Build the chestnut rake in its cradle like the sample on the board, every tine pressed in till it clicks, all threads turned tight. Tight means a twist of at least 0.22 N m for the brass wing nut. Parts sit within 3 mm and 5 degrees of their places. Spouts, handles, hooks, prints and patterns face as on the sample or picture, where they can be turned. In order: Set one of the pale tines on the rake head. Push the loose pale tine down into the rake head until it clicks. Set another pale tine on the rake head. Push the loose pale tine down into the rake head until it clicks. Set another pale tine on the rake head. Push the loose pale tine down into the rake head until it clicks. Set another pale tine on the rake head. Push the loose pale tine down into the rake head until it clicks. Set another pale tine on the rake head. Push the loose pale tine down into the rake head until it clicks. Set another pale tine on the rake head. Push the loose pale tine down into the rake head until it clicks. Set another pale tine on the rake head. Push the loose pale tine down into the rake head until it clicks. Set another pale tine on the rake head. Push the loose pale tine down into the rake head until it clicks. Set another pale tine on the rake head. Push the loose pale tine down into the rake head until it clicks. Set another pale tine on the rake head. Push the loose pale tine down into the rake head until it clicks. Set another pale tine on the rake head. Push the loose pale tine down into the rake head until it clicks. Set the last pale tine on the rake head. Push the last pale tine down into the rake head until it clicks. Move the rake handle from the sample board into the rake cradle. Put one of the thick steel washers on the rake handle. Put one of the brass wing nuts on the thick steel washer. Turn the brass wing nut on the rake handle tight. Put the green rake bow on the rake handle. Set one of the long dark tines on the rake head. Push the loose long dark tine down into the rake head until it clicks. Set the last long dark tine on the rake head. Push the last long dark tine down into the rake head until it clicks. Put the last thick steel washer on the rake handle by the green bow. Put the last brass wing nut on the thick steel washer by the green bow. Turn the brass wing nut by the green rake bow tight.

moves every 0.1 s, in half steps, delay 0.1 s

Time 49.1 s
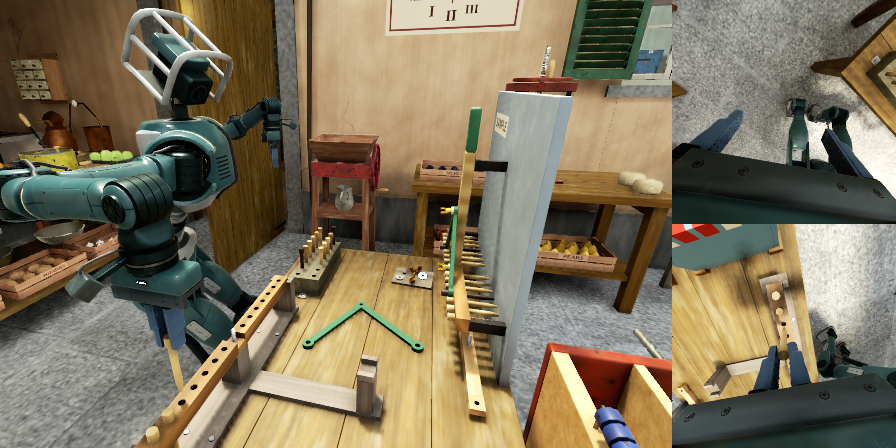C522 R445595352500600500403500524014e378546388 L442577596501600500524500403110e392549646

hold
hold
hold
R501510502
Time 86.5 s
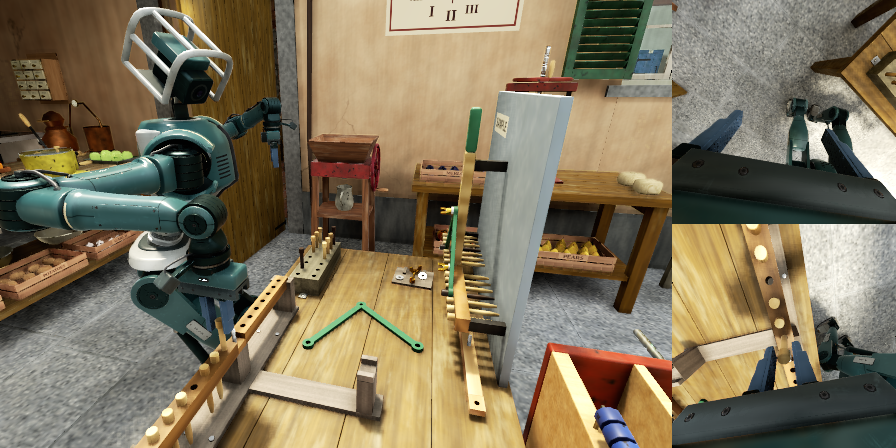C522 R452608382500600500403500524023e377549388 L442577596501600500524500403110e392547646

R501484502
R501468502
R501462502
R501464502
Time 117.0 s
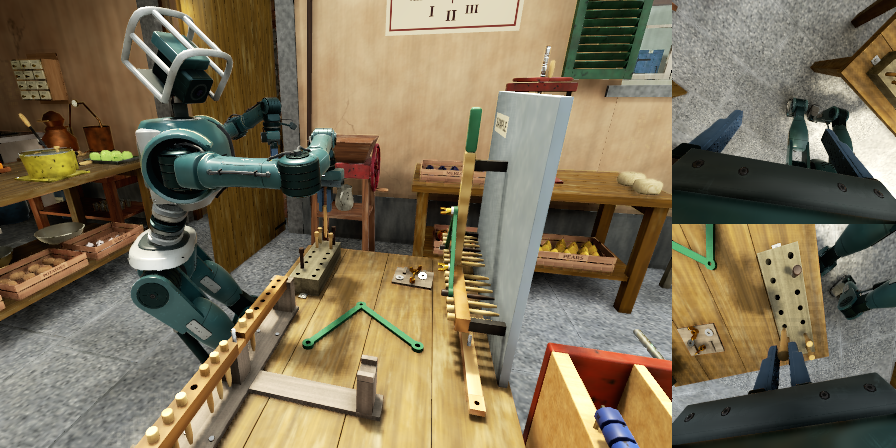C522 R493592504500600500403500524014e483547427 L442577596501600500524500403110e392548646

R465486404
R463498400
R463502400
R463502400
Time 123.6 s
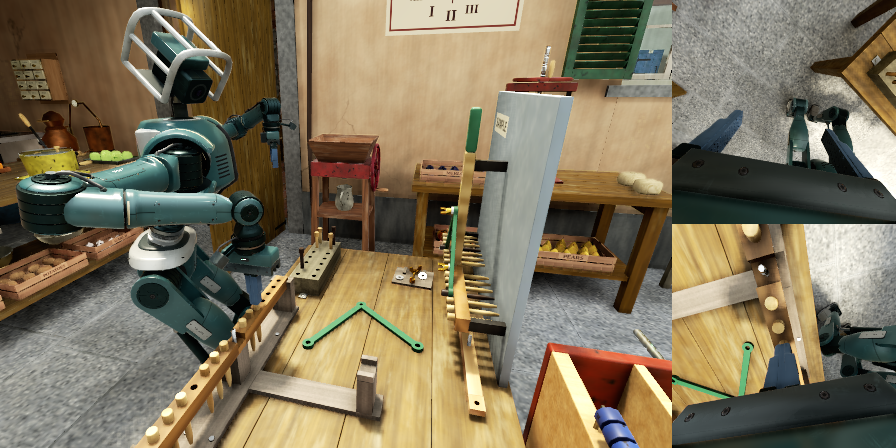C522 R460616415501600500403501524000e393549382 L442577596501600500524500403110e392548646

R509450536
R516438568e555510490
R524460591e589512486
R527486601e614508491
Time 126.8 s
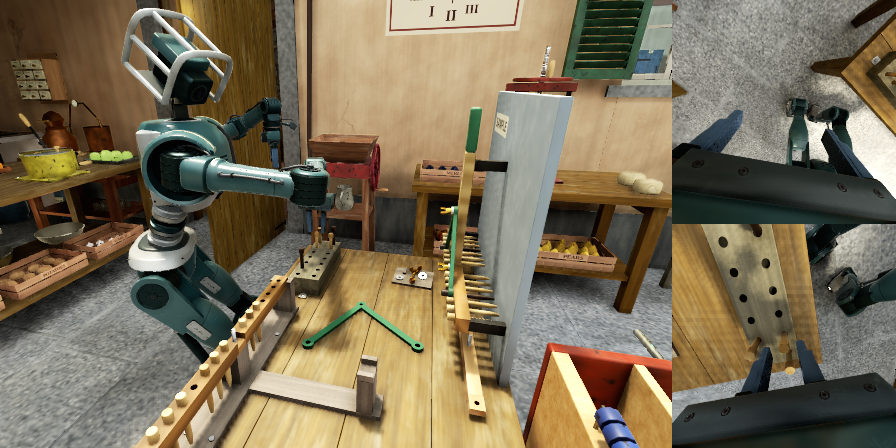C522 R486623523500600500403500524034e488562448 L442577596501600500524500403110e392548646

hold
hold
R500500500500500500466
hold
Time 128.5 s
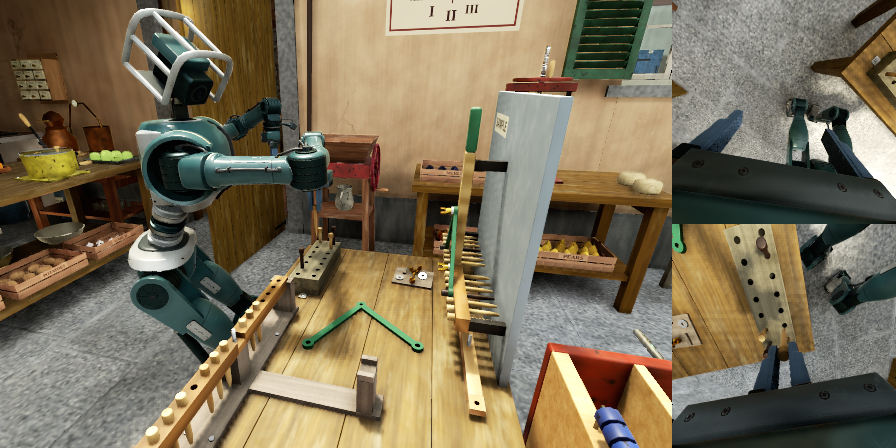C522 R485593517501600500403500524014e487546441 L442577596501600500524500403110e392548646

R477472402
R474490396
R473500395
R473502393
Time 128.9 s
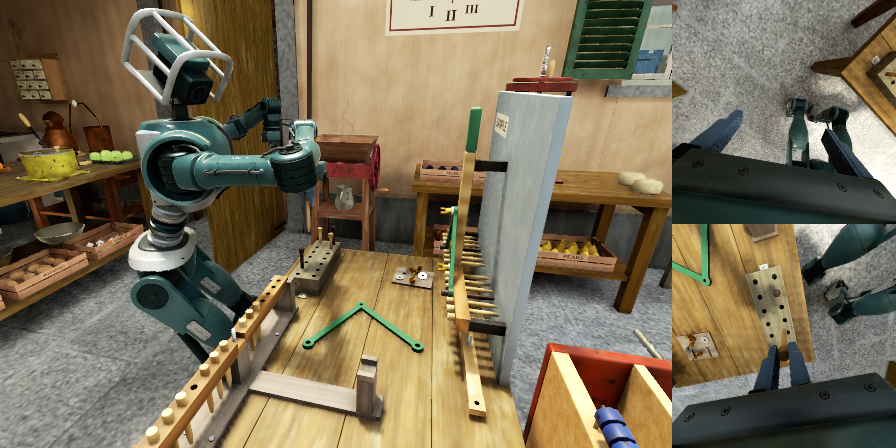C522 R480589498501600501403501524014e479546420 L442577596501600500524500403110e392548646

R474502392
R474502392
R474502392
R473500395
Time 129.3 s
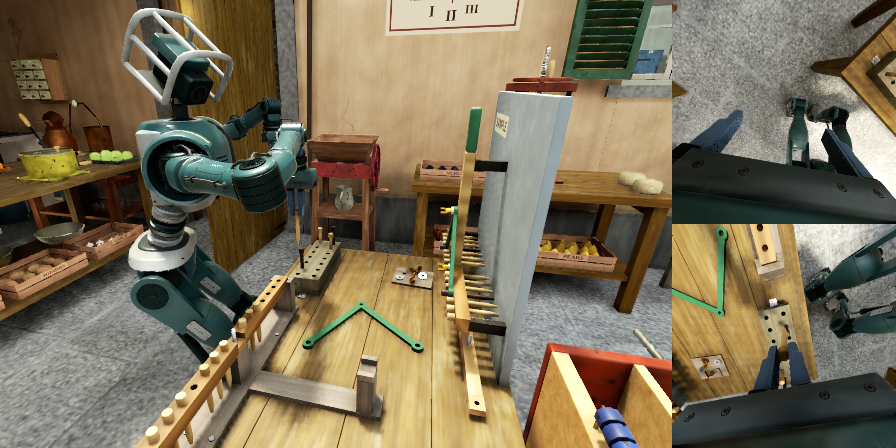C522 R474589472501600500403501524014e462548399 L442577596501600500524500403110e392548646

R473500395
R473502395
R474502392
R475500394
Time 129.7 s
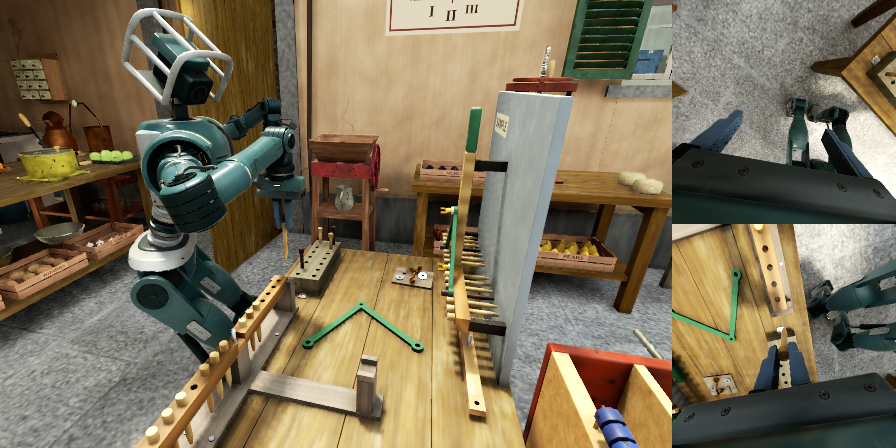C522 R469590452500600500403500524014e435550384 L442577596501600500524500403110e392548646

R477502402
R478506412
R484520437e419508496 Le501500502
R489530461
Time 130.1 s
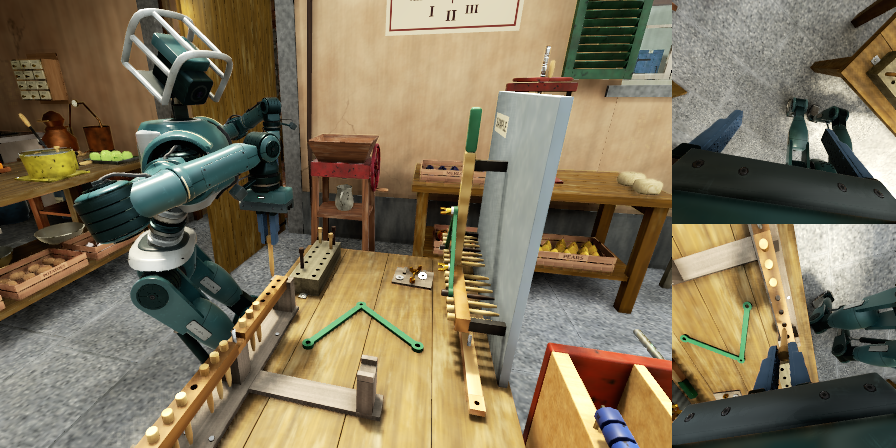C522 R464591432500600500403500524014e411551380 L442577596501600500524500403110e392549646

R498522483
R500508496
R500500500
hold
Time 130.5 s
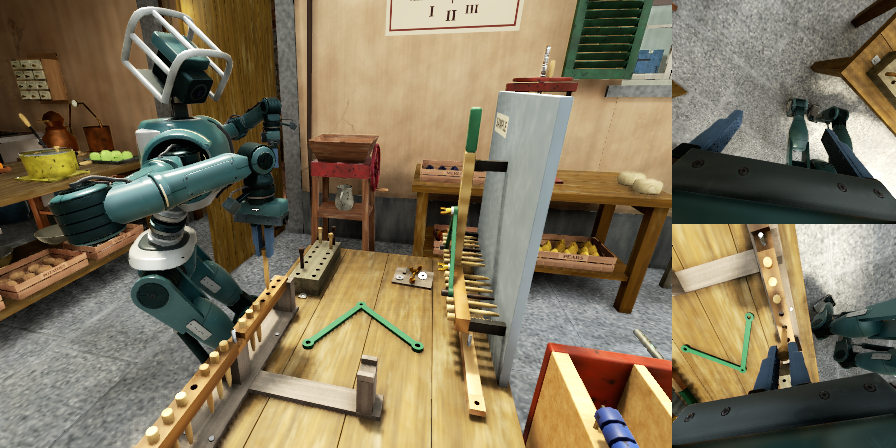C522 R464594429500600500403500524014e407552380 L442577596501600500524500403110e392549646

hold
R500510500
R500520500
R500524500
R500526500
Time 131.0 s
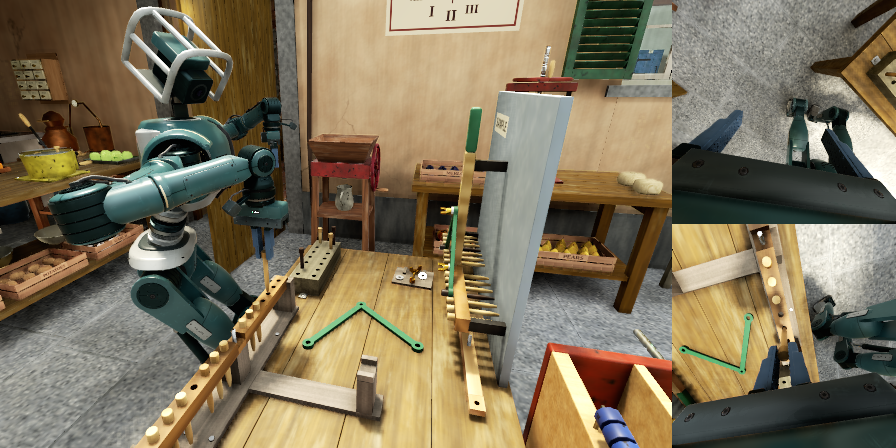C522 R464597429500600500403500524014e407551380 L442577596501600500524500403110e392548646

R500532500
R500538500
R500540500
R500536500500500500510
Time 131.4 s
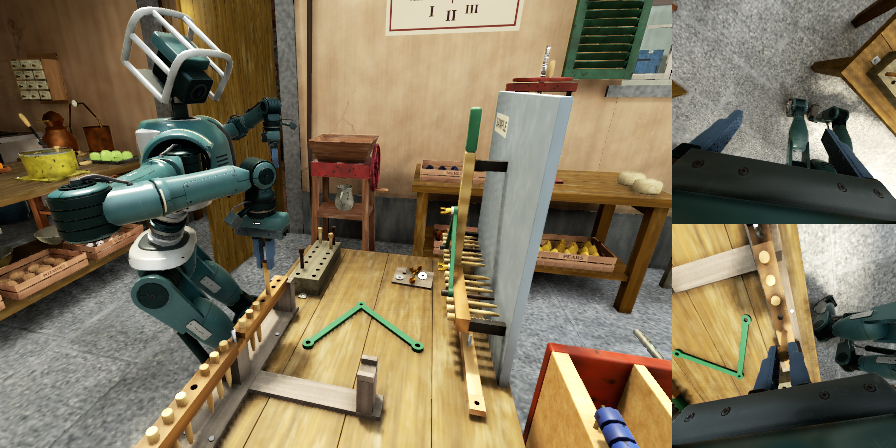C522 R464604429500600500403500524014e406550380 L442577596501600500524500403110e392548646

R500520500500500500509
R502506499
hold
R500498500
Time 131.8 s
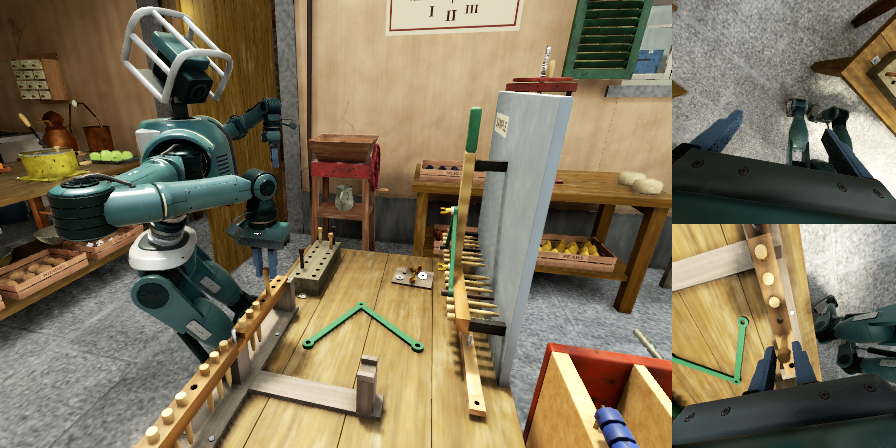C522 R464608429500600500403500524023e406550380 L442577596501600500524500403110e392548646

R501484502
R501468502
R501462502e502508499
R498464501e499512498
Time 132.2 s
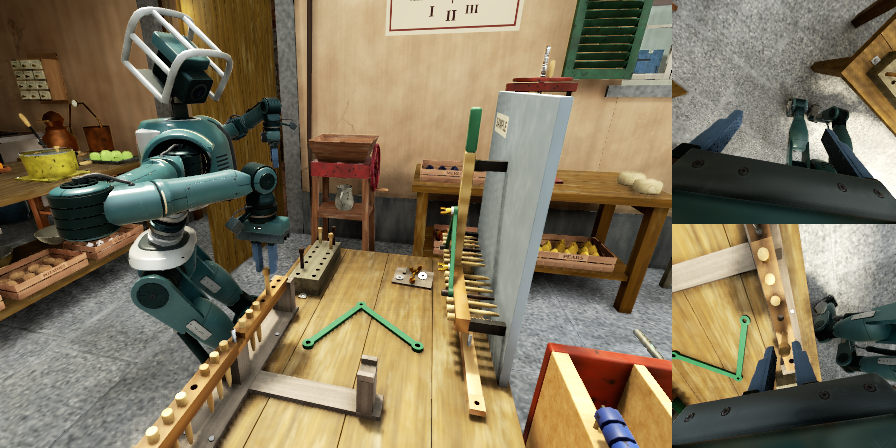C522 R464603429500600500403500524023e407551380 L442577596501600500524500403110e392549646

R500478500
hold
hold
R500500500500500500477
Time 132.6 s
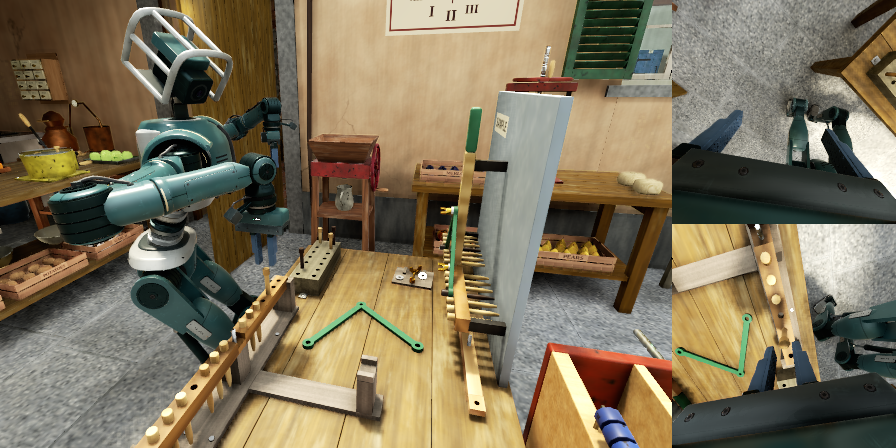C522 R464600429500600500403500524023e407552380 L442577596501600500524500403110e392549646

hold
hold
hold
hold
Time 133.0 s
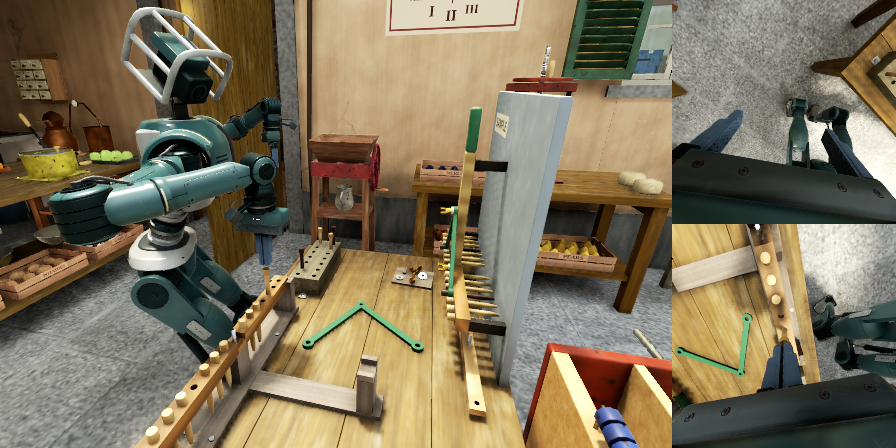C522 R464600429500600500403500524000e407552380 L442577596501600500524500403110e392549646

hold
R499504498
R499522498
R500540500
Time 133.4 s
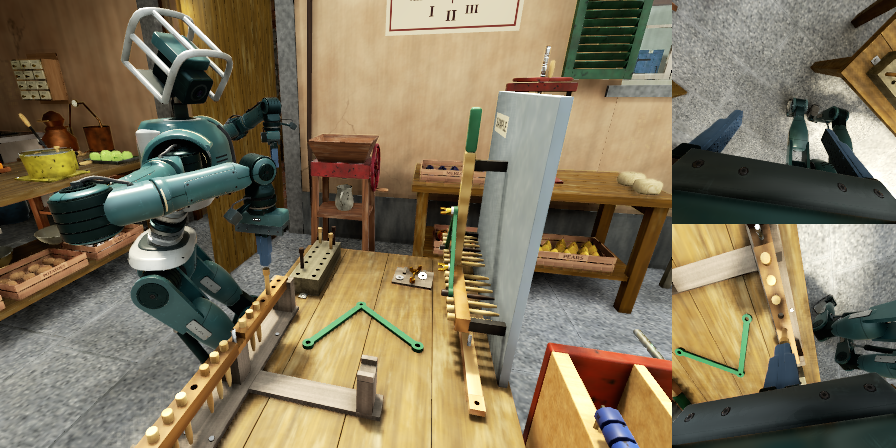C522 R464602429500600500403500524000e406551380 L442577596501600500524500403110e392549646

R500552500
R500558500
R499562498
R499560498
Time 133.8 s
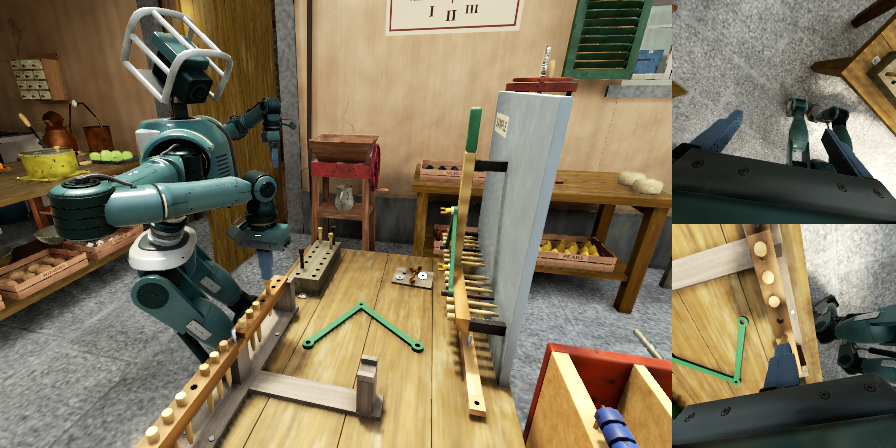C522 R464612429500600500403500524000e407550380 L442577596501600500524500403110e392549646

R499550498
R499538498
R499528498
R499528498
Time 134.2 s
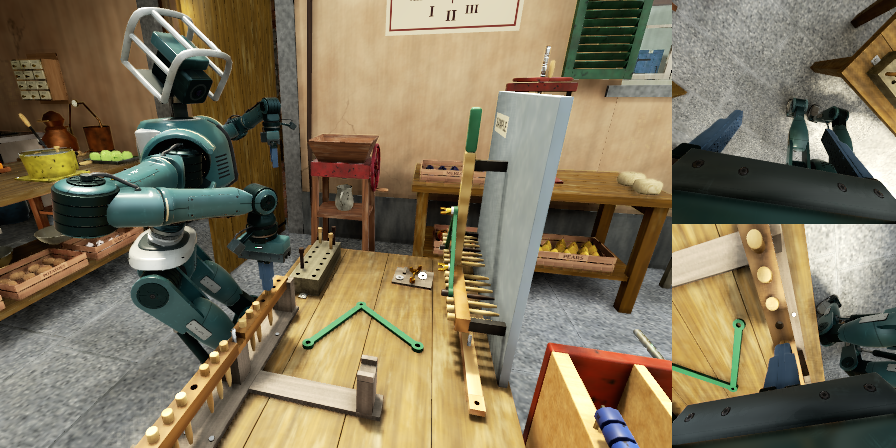C522 R464616429501600500403501524000e407549380 L442577596501600500524500403110e392548646

hold
hold
R500504500
R504478507501500502534e507508501
R512450532e534514501
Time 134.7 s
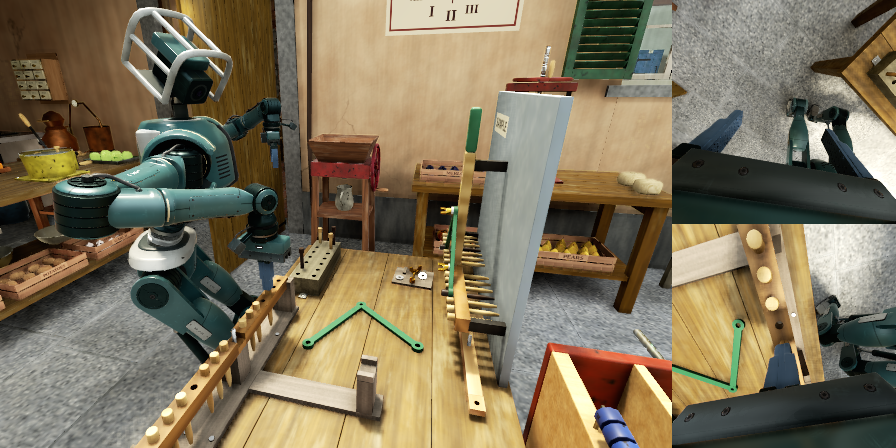C522 R464613430500600500403500524003e408550380 L442577596501600500524500403110e392549646

R523438562
R534460584
R537486595
R537498600
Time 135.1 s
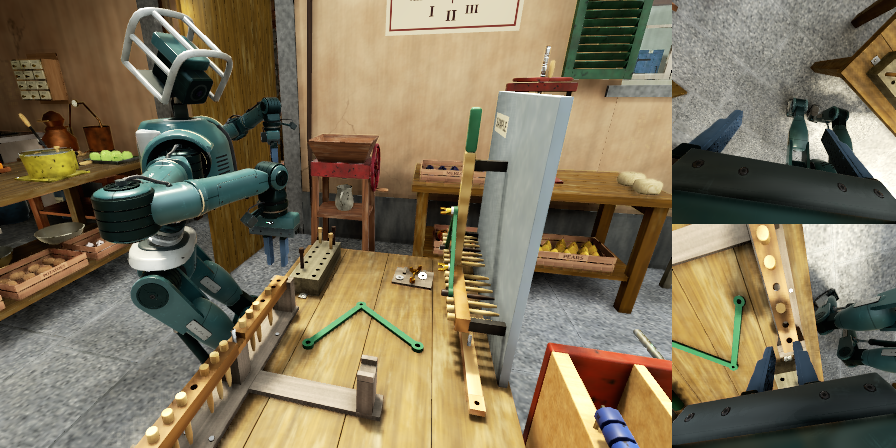C522 R470606446500600500403500524034e430551382 L442577596501600500524500403110e392549646

R538500602
R541500603
R541500603
R538500602e609496582
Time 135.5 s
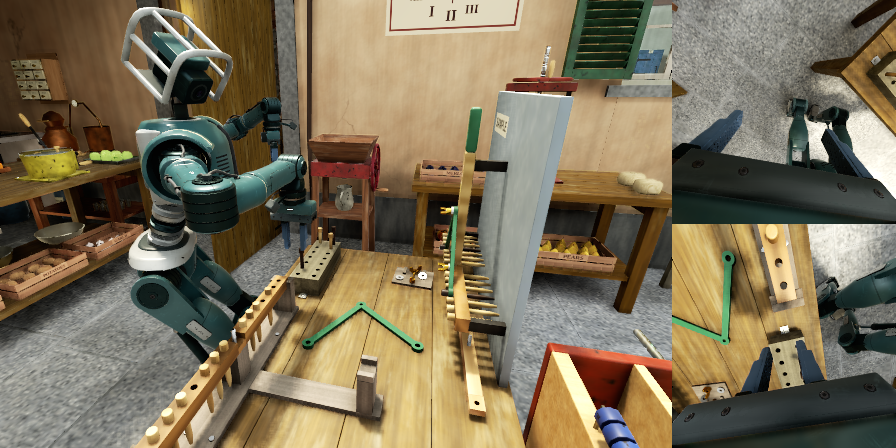C522 R479606471500600500403500524034e458552395 L442577596501600500524500403110e392549646

R538500602
R538500602
R539500604
R539500604
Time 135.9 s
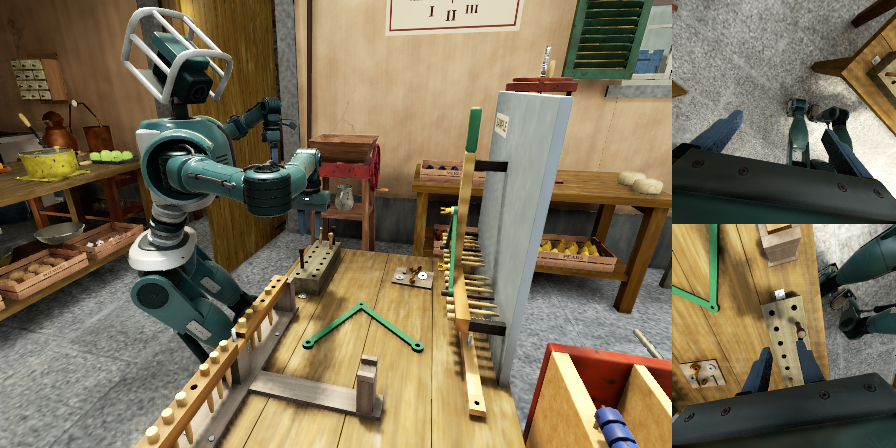C522 R487606490500600500403500524034e476552415 L442577596501600500524500403110e392549646

R538500602
R539500599
R538502597
R533514582
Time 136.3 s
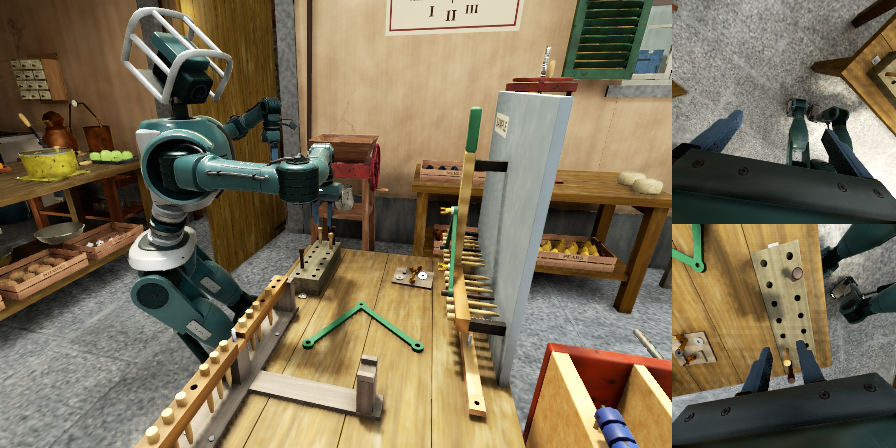C522 R495606511500600500403500524034e486552436 L442577596501600500524500403110e392549646

R524526560
R515540533e506512535
R507544514 Le496494500
R504530503
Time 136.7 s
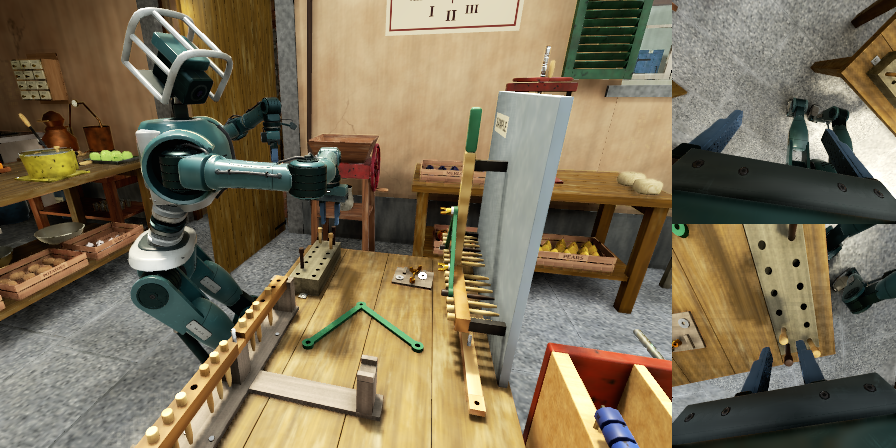C522 R498614520500600500403500524034e488555445 L442577596501600500524500403110e392548646

hold
R500502500
hold
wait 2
R500516500
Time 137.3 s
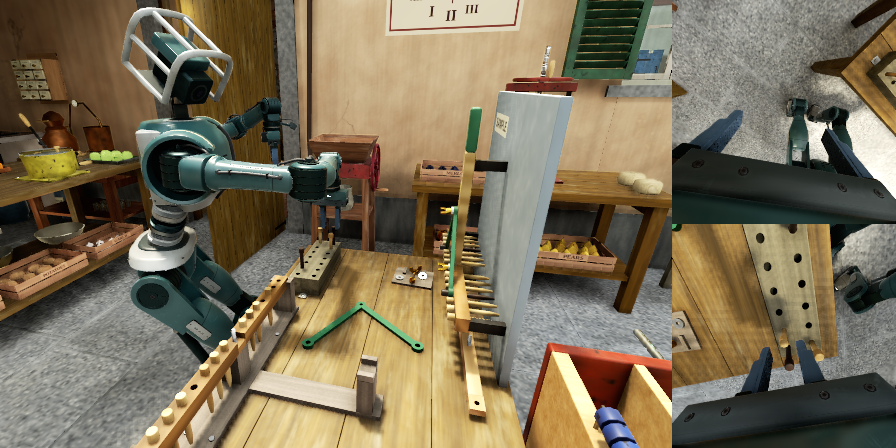C522 R498615520500600500403500524034e488556445 L442577596501600500524500403110e392548646

R500534500
R500544500
R503540501
R501524502
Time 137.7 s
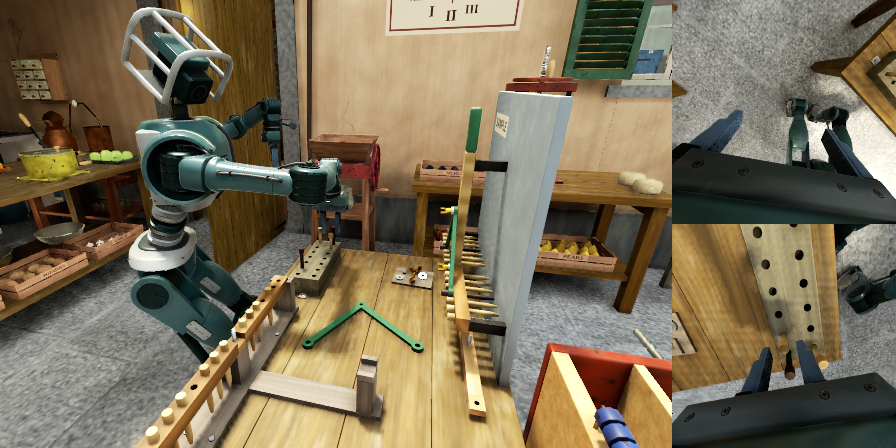C522 R498623521500600500403500524034e488560446 L442577596501600500524500403110e392548646

hold
R500500500
R500500500500500500466
hold
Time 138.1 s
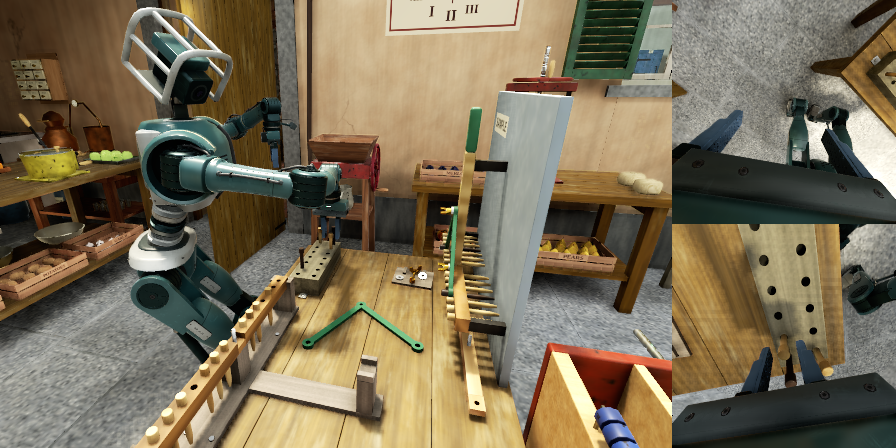C522 R498624521500600500403500524030e488560446 L442577596501600500524500403110e392548646

hold
hold
hold
hold
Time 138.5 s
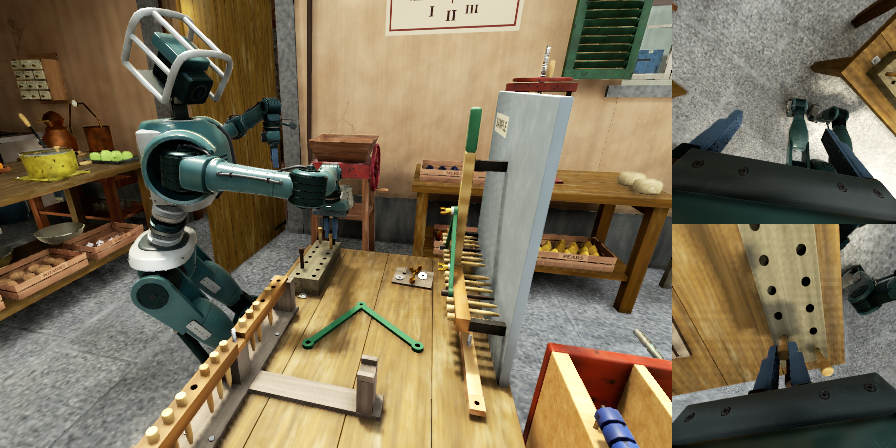C522 R498624521500600500403500524014e488560446 L442577596501600500524500403110e392548646

R500496500
R500474500
R500444500
R500414500
R498396496
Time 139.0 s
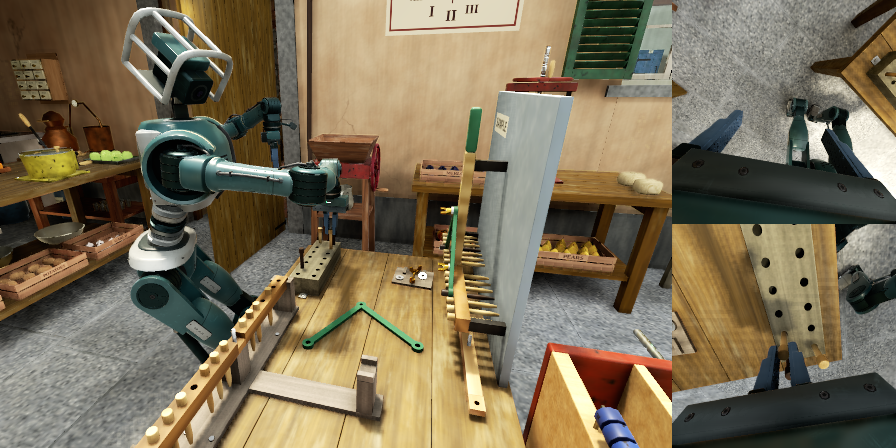C522 R498613521500600500403500524014e488555446 L442577596501600500524500403110e392548646

R494392483
R485400465
R475424438
R466452414
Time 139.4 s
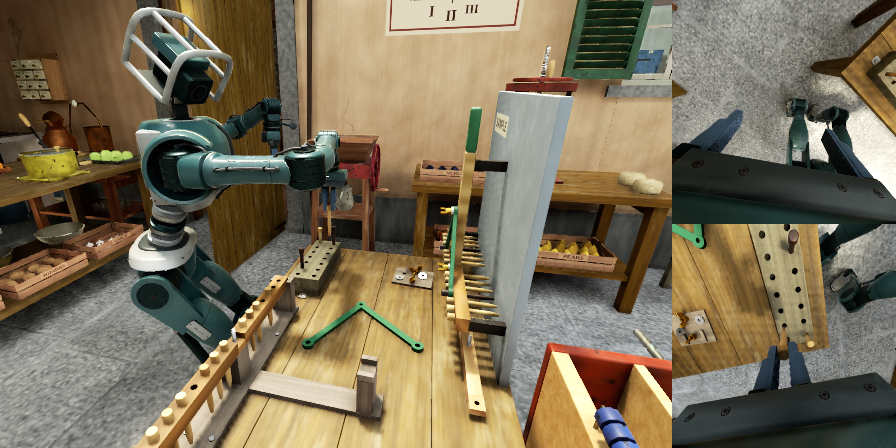C522 R495592513501600500403501524014e486546438 L442577596501600500524500403110e392548646

R461476401
R460492395
R459500393
R457504394e436502400
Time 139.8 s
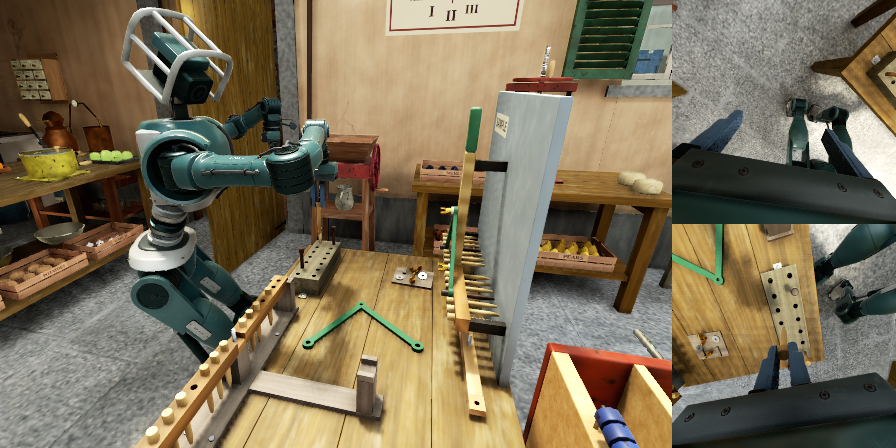C522 R488589494501600501403501524014e477546417 L442577596501600500524500403110e392548646

R457504394
R457502394
R457502394
R458502396
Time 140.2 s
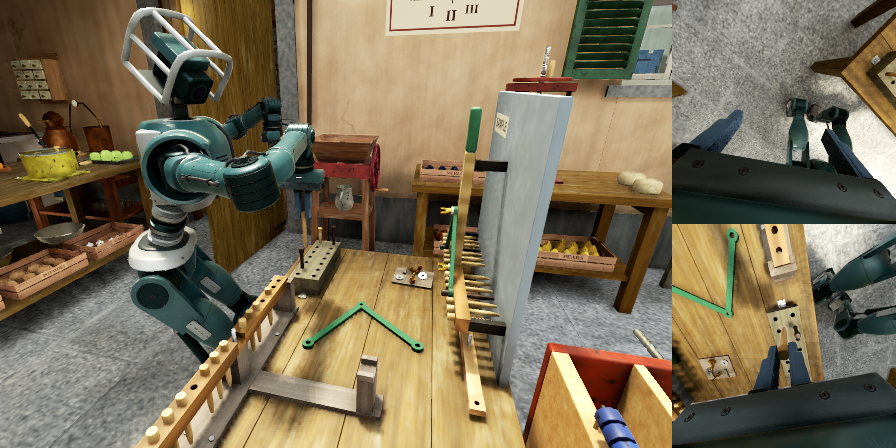C522 R479589471501600501403501524014e459547396 L442577596501600500524500403110e392548646

R459502393
R460500395
R461502401
R465506413
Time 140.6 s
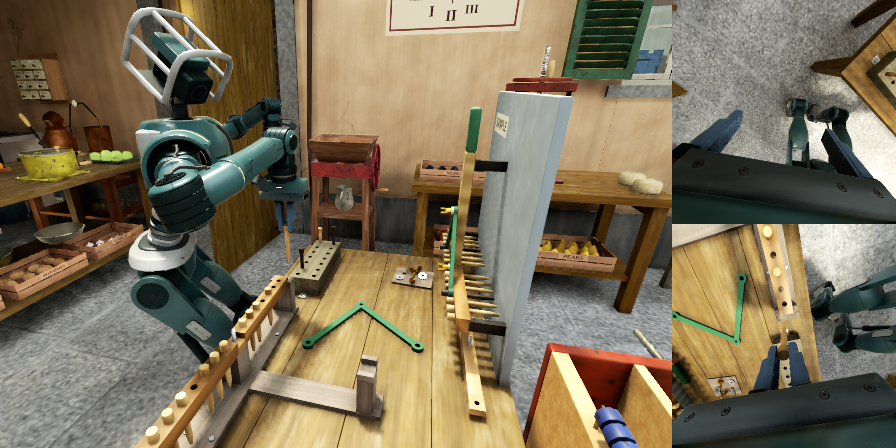C522 R470590446501600500403501524014e432550383 L442577596501600500524500403110e392548646

R474520435
R484530459
R493522481
R499508494
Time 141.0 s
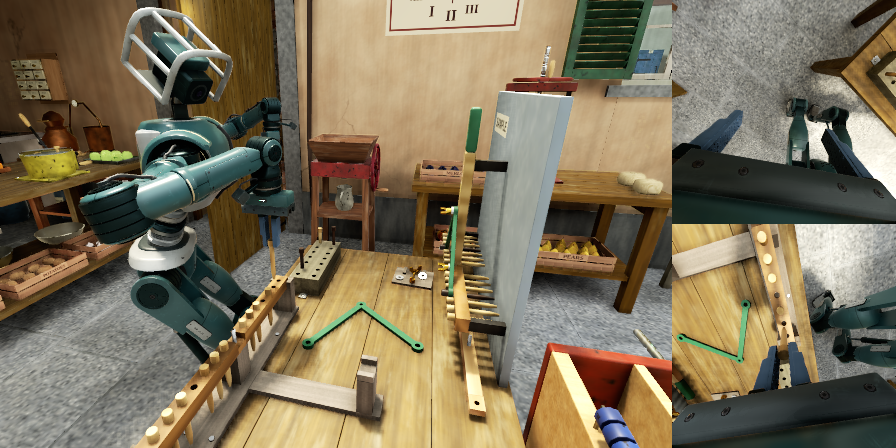C522 R466594437500600500403500524014e417551380 L442577596501600500524500403110e392548646

hold
hold
hold
R501510502
R501520502
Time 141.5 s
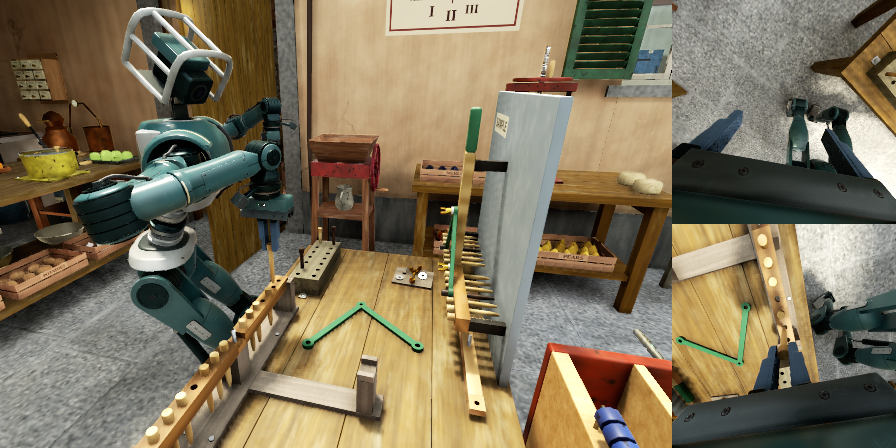C522 R466594436500600500403500524014e417551380 L442577596501600500524500403110e392548646

R498524501
R500526500
R500532500
R500538500
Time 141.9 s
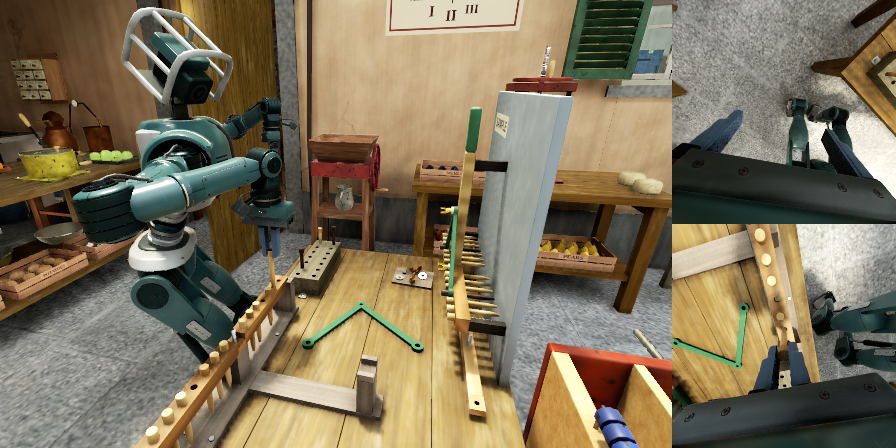C522 R466600437500600500403500524014e416551380 L442577596501600500524500403110e392548646

R500538500e499504498
R500536500500500500510
R500522500500500500509
hold
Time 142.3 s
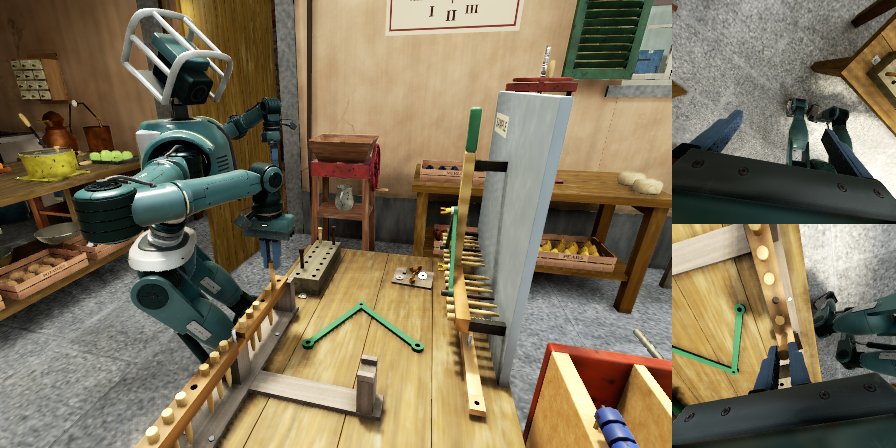C522 R466608437500600500403500524019e416551380 L442577596501600500524500403110e392548646

hold
R500496500
R500484500
R500470500
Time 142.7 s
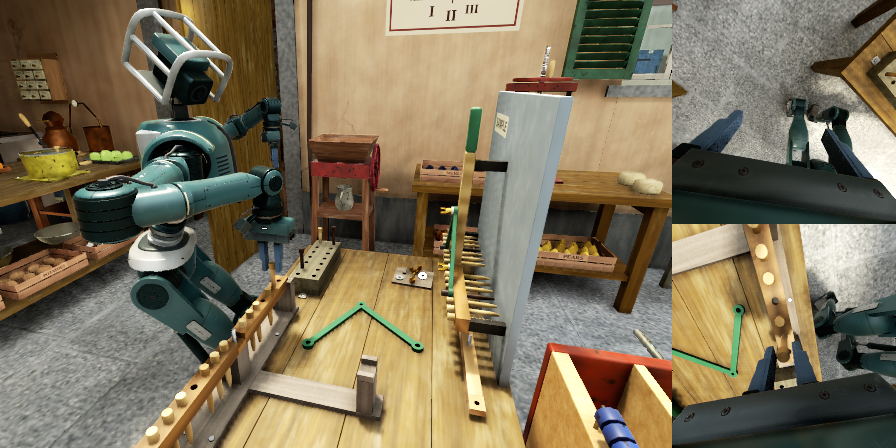C522 R466607436500600500403500524023e415551380 L442577596501600500524500403110e392548646

R500462500
R500464500
R502478499
R502492499
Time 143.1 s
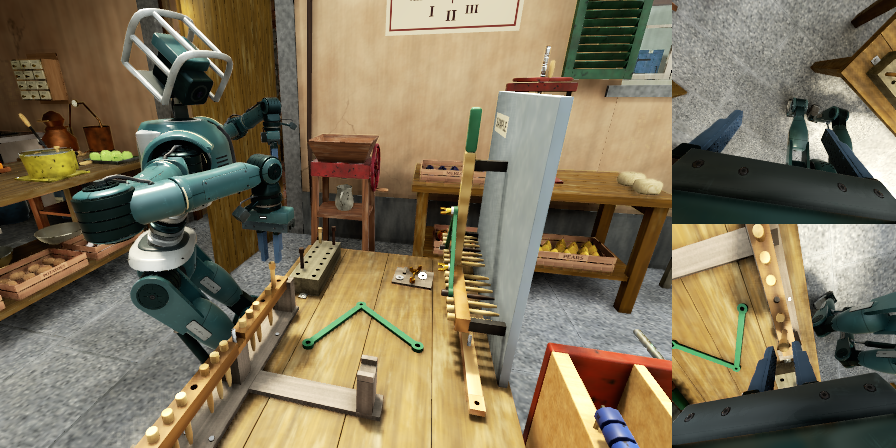C522 R466600436500600500403500524023e416551380 L442577596501600500524500403110e392548646

hold
R500500500500500500477
hold
hold
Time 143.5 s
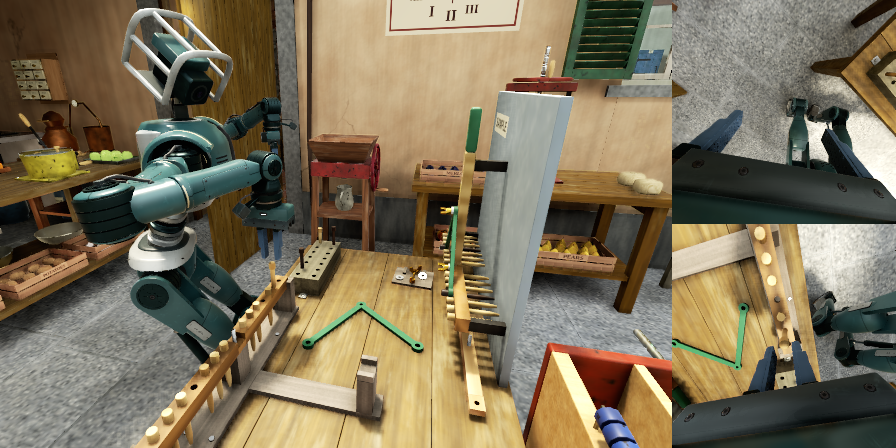C522 R466600436500600500403500524009e416551380 L442577596501600500524500403110e392548646

hold
R498504501
R500522500
R500540500
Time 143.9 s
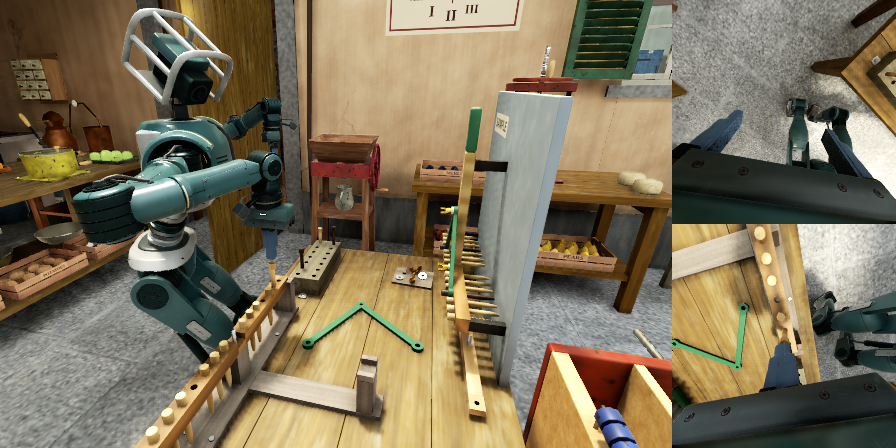C522 R466600436500600500403500524000e416551380 L442577596501600500524500403110e392548646

R500552500
R500558500
R499562498
R499562498
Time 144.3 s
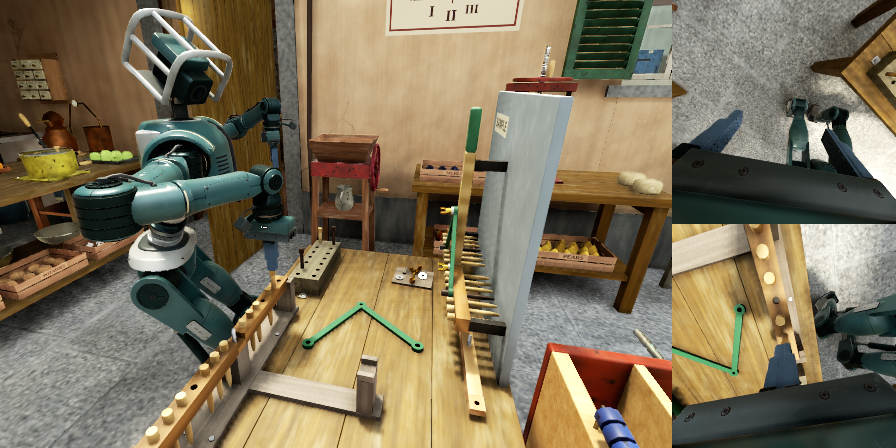C522 R466610437501600500403501524000e416550380 L442577596501600500524500403110e392548646

R499552498
R499540498
R499528498
hold
